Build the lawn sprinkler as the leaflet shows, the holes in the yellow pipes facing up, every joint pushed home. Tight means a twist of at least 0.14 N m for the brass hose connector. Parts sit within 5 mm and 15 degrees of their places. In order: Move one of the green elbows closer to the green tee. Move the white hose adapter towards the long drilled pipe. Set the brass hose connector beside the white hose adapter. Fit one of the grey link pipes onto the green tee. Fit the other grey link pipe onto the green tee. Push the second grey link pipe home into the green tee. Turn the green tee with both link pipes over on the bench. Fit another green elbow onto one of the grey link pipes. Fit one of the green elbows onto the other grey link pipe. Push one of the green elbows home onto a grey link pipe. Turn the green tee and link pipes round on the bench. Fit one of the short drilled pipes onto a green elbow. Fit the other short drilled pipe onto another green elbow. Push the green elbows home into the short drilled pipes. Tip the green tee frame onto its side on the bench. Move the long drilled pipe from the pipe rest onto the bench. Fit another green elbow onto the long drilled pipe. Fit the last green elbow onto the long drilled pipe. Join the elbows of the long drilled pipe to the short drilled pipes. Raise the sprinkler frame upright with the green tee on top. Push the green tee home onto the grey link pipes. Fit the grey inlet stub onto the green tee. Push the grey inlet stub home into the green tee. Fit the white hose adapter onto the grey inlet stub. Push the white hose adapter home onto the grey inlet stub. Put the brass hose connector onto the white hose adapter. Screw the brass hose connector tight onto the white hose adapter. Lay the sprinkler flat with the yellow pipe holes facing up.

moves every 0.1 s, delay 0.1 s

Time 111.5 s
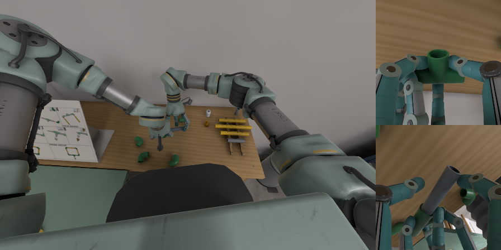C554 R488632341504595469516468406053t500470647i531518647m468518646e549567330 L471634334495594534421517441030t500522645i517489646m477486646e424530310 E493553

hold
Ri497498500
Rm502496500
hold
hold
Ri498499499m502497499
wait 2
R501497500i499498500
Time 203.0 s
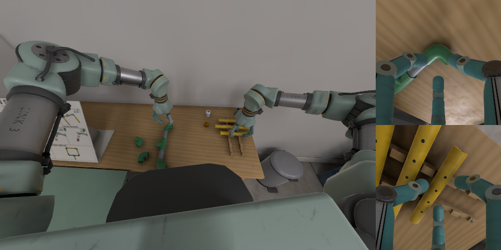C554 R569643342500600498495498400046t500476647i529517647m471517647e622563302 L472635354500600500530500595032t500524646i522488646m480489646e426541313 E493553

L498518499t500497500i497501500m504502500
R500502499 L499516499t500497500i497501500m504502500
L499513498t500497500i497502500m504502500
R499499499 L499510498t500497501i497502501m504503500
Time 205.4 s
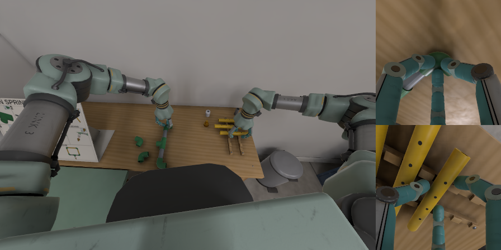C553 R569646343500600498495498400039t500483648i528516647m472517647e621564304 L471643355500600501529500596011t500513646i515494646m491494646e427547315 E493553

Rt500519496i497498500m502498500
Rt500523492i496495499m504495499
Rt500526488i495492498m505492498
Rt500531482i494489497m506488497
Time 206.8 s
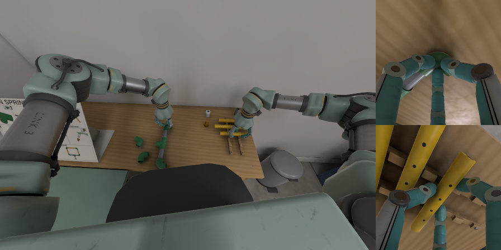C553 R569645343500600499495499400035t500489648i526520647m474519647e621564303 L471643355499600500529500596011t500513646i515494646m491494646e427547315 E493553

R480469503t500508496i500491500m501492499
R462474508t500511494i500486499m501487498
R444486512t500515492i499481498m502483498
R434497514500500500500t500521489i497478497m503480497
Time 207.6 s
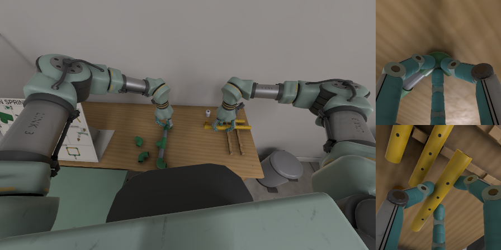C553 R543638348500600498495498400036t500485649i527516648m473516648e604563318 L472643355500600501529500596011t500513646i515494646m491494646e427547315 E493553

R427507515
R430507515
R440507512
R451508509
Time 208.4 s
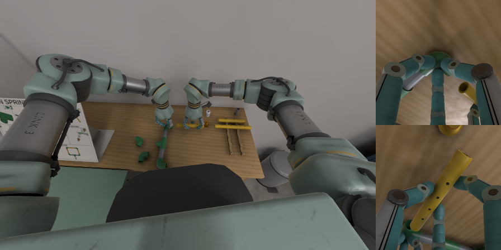C553 R508643355500600499496499400036t500485649i527515648m473516648e572569329 L472643355500600501529500596010t500513646i515494646m491494646e427547315 E493553

R491512500
hold
R498502500
hold
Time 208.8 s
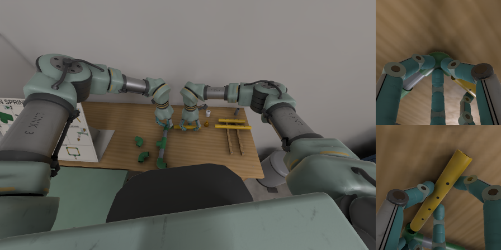C553 R504647355499600499496499400036t500485649i527515648m473516648e568572329 L472643355500600501529500596010t500513646i515494646m491494646e427547315 E493553

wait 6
R496500500
R493500500501501499500
R492500500
hold
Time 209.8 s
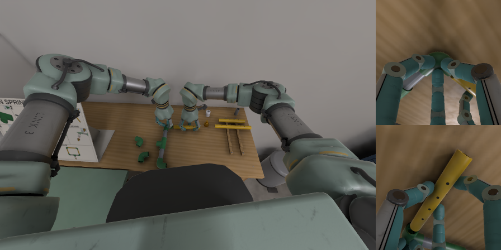C553 R504648355499600499496499400036t500485649i527515648m473516648e567573329 L472643355500600501529500596010t500513646i515494646m491494646e427547315 E493553

hold
R499499500
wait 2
R499499500500500501500
R498499500501500501500
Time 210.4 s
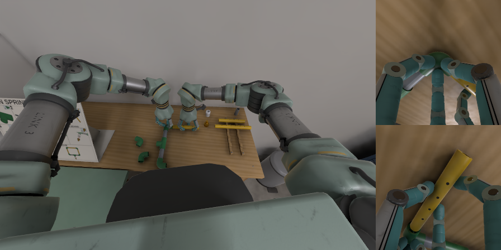C553 R502648355500600500495500400036t500485649i527515648m473516648e566572330 L472643355500600501529500596010t500513646i515494646m491494646e427547315 E493553

R497499500
R496499500
R494499500
R493499501
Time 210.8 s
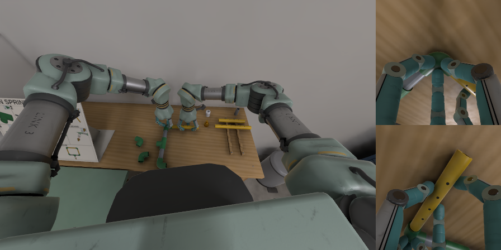C553 R501648355499600501495501400036t500485649i527515648m473516648e565573329 L472643355500600501529500596010t500513646i515494646m491494646e427547315 E493553

R492499501
R491499500
R492499500500500501500
hold
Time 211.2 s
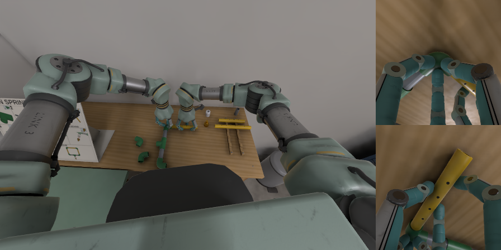C553 R500648356500600501495501400036t500485649i528515648m474516648e563573330 L472643355499600501529500596010t500513646i515494646m491494646e427547315 E493553

hold
Rt500515493i497500498m499498498
Rt500522488i495500496m499497497
Rt500528483m498495496
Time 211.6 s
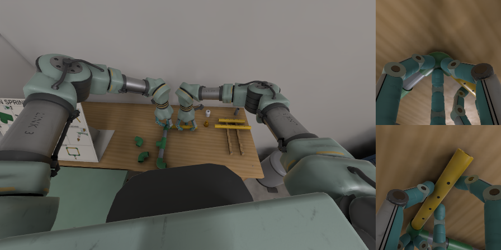C553 R499648356499600501495501400037t500486649i528518647m474518647e563573330 L471643355499600501529500596010t500513646i515495646m491494646e427547315 E493553

Rt500531479i493493495m498490496
Rt500530479i492485496m499484497
Rt500529479i492475496m502479498
hold
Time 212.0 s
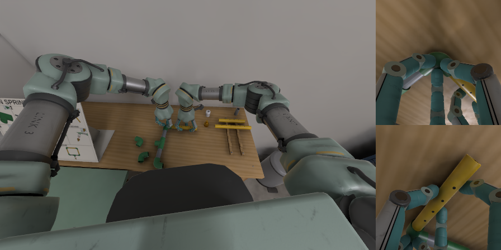C553 R499648356499600501495501400037t500493646i526525645m472522645e563573329 L471643355499600501529500596009t500512645i515496646m492494645e427547315 E493553

R495498499
R493498499t500503500i500484501m502488501
R491498499t500505499i499479500m503482500
R490498500t500508497i496477498m504478498
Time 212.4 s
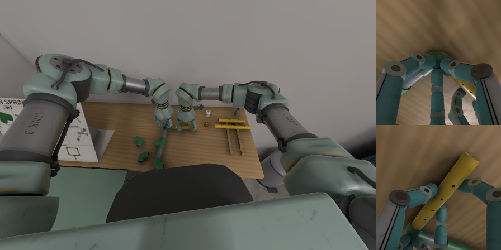C553 R499648355499600501495501400037t500487649i529519648m475518648e562573330 L471643355499600501529499596009t500512646i515496646m492494645e427547315 E493553

R490499500t500517492i492475494m503478496
R491499501t500526486i489478491m500480495
R492499500t500534479i487482493m496482495
hold
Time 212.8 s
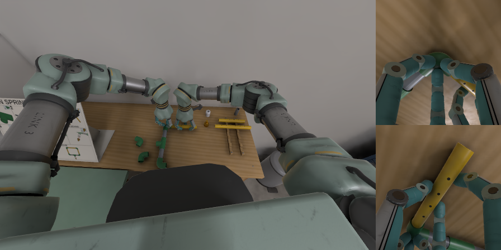C553 R497648356499600501494501400035t500483650i530513648m478515647e561573330 L471643356499600501529499596009t500512645i515495646m492494645e427547315 E493553

hold
Rt500517492i494503497m493500500
Rt500524487i492503496m490499501
Rt500530481i493503495m488497500
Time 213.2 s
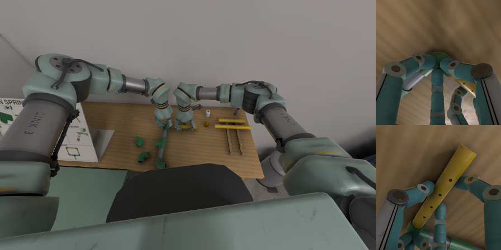C553 R497648356499600501495501400036t500488648i527521647m474520647e561573330 L471643355499600501529499596009t500512645i516496646m493493645e427547315 E493553

Rt500531478i493494495m489491500
Rt500530477i493484496m494484499
Rt500528479i492475497m501479498
hold
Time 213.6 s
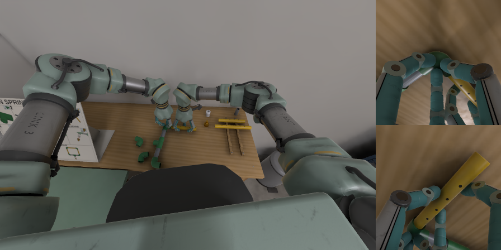C553 R497648356499600501495501400039t500495644i525528645m467523647e561573330 L471643355499600501529499596009t500512645i517496646m494493645e427547315 E493553

R497498499
R498498499t500499502i502480501
R500498499t500498502i498478500
R501498500t500501501i495476498
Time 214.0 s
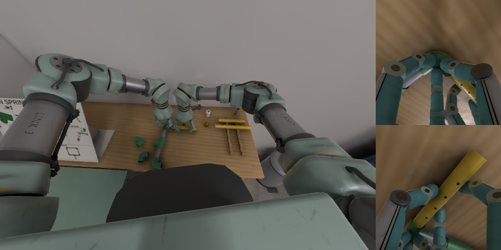C553 R497648355499600501495501400039t500489648i527522648m468519648e561573330 L471643355499600501529499596009t500512645i516496646m493493645e427547315 E493553

Rt500511495i493476494
Rt500522490i494478492
Rt500531482i496482493m501487497
hold
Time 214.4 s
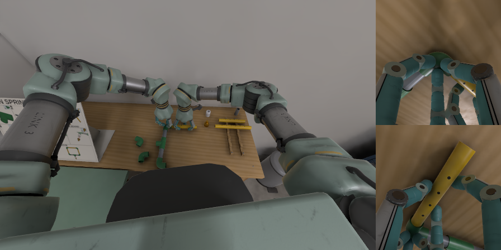C553 R497648355499600501495501400039t500483650i527513647m468514648e562573330 L471643356499600501529499596009t500512645i515495646m492494645e428547315 E493553

Rt500515493i499503499
Rt500522488i499503498
Rt500528483i498502498
Rt500532479i498497498
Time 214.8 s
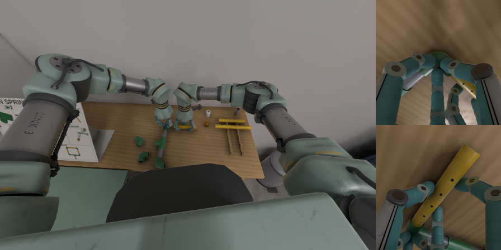C553 R497648355499600501496501400039t500488648i526521646m468517648e562573330 L471643355499600501529499596009t500512645i516496646m493494645e427547315 E493553

Rt500531479i498491499
Rt500530479i499482499
hold
hold
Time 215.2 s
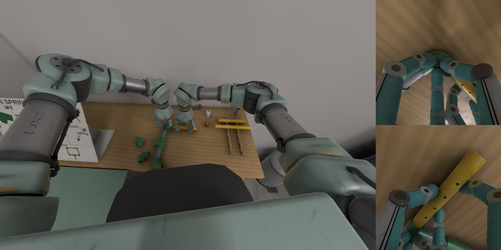C553 R497648355498600501496501400039t500491646i526524647m467520648e562573330 L471643355499600501529499596009t500512645i516496646m493494645e427547315 E493553

hold
R500498499t500503500i499492500m503487498
R499498498t500501500i500496500m501495500
R499498496t500500499i500501500m499501500
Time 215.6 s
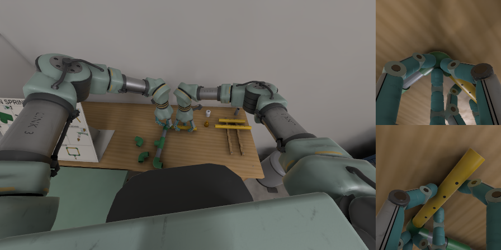C553 R497648355499600501496501400040t500488648i526523647m468519648e562573330 L471643355499600501529499596009t500512645i516496646m493494645e427547315 E493553

R500499496t500501498i502502500m497502500
R500499495t500500498i503503500m496502500
R500500494t500498499i504503500m496502500
Rt500482498i510502499m492505499
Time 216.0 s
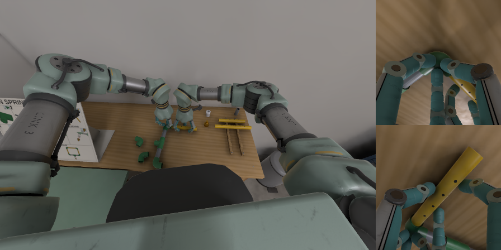C553 R497647354498600501495501400046t500486647i528525647m465521648e562573329 L471643355499600501529499596009t500512645i516496646m493494645e428547315 E493553

R500499496t500471498i512501500m491505499
R503494498i508498499m495502499
R507490499t500490500i502496500m500499499
R510486499t500501501i498495500m504497500
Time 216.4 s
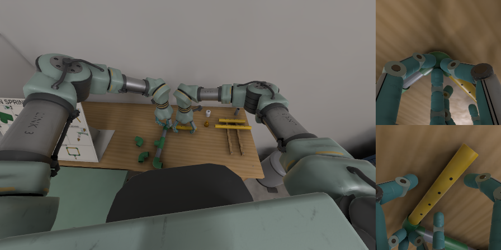C553 R498646353499600501495501400075t500458646i538524647m458525647e563572330 L472643355499600501529499596009t500512645i516497646m493494645e428547315 E493553

R512484498i496496500m506497500
R512483498i496497500m506496500
R511484498t500501500m506496500
R508488499
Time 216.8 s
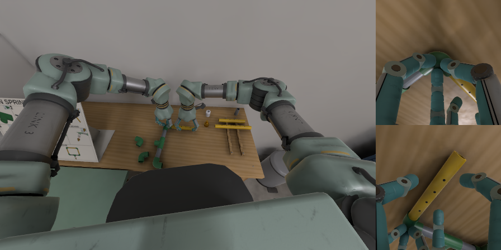C553 R501642353498600501495501400064t500461647i535520647m464521647e567569330 L471643355499600501529499596009t500512645i516496646m493494645e428547315 E493553

Ri499499500
hold
hold
hold
R506500499500496499500t500505500i495497500m505497500
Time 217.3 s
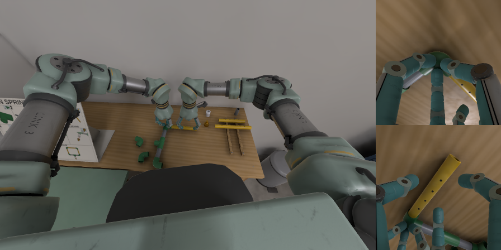C553 R503640353498600501495501400062t500461646i534520647m466519647e569568330 L471643355499600501529499596009t500512645i516496646m493494645e428547315 E493553

R512500498500491499500
R520501497500486499500t500505500i495497500m505497500
R525501497500482499500t500505500i495497500m505497500
R528501497500480499500t500505500i495497500m505497500
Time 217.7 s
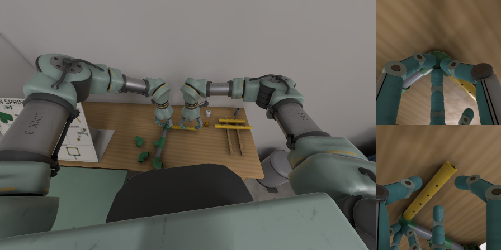C553 R507640352499600501507501400049t500468646i528516647m472516647e573567329 L472643355499600501529499596009t500512645i516496646m493494645e428547315 E493553

R529501497500479499500t500505500i495497500m505497500
R524500497499482499500t500505500i495497500m505497500
R518501497499487499500t500505500i495497500m505497500
R513500498499490500500t500505500i495497500m505497500
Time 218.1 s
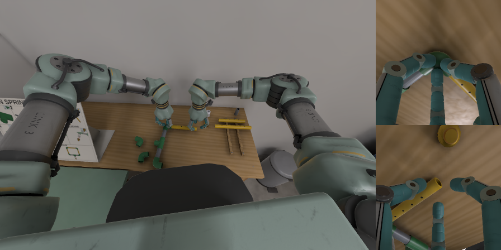C553 R515641351500600501526501403037t500473646i523513647m477513647e578565328 L471643355499600501529499596009t500512645i516496646m493494645e427547315 E493553

R510501498500492500500t500505500i495497500m505497500
R509501499500493500500t500505500i495497500m505497500
R507503499500494500500t500505500i495497499m505497499
R506504499t500505500i495497499m505497499
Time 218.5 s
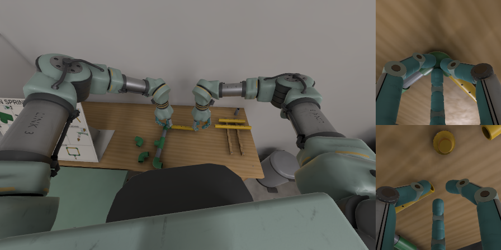C553 R518641351500600501534500406024t500480646i517510647m483509647e582565328 L471643355499600501529499596009t500512645i516496646m493494645e427547315 E493553

R504505499500496499500t500505500i495497500m505497500
R503505499t500505500m504498500
R502505500500497499500t500505500i496498500m504498500
R500506500t500505500i495497500m505498500
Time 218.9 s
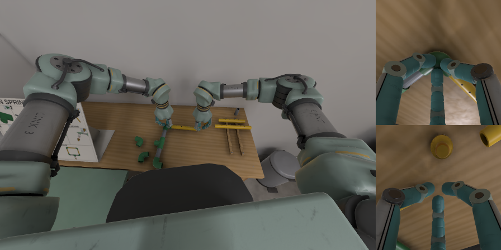C553 R520643351501600501538500408010t500487646i511507647m489506647e583565327 L471643355499600501529499596009t500512645i516496646m493494645e427547315 E493553

R499507500t500505500m504498500
R498507500t500505500i495497500m505497500
R498506500t500505500i495497500m505497500
R495504500t500502500i498499499m501499499
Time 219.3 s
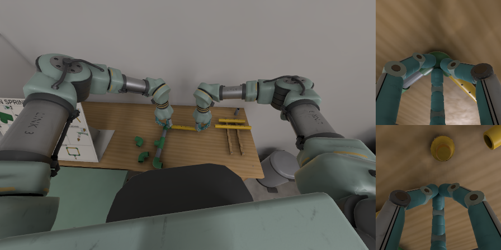C553 R519645351501600500539500408000t500492647i507504648m493504648e582567327 L471643355499600501529499596009t500512645i516496646m493494645e427547315 E493553

R493502500t500505498i494496497m506496497
R491501501i493496496m507496496
R492500501
R492499501
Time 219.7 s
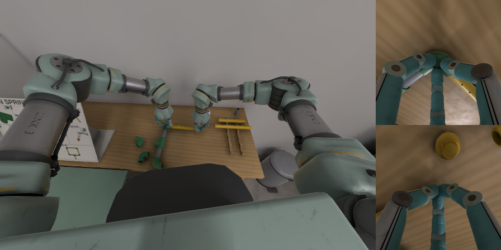C553 R518646351501600500539500408000t500493647i506504647m494504647e580567328 L471643355499600501529499596009t500512645i516496646m493494645e427547315 E493553

R492499500
R491499500t500516490i479487484m521487484
R490499500t500528480i466480467m534479467
R490499500t500533473i460476454m539476455
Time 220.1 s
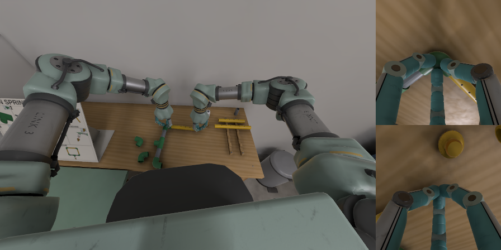C553 R516646351501600500538500408000t500495646i506504647m495504647e578567328 L471643355499600501529499596009t500512645i516496646m493494645e427547315 E493553

Ri460476455m538476456
R495498500
R499498499t500530475
R504498499
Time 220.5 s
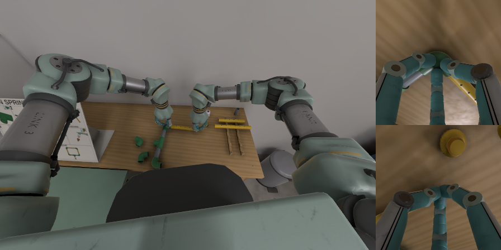C553 R516646352502600500538500408000t500497645i506504647m496505646e577567328 L471643356499600501529499596009t500512645i516496646m493493645e427547315 E493553

R507499498
R508499498
hold
R503499499
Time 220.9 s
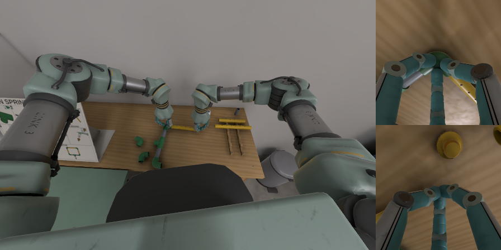C553 R518646351501600500539500408000t500497645i505504647m496505646e580567328 L472643355499600501529499596009t500512645i516497646m493494645e428547315 E493553

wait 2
Rt500530475i461477456m537476457 L500506497i491501497
R501497500t500518485i472483472m527482473 L500502497t500502500i496499499m499502500
R504487501500501500500t500492497i499499493m500498493 L500498497t500512501i505493500m488496501
R509476502500502501500t500475501i521512500m478511500 L500491496t500518501i511490500m481491501
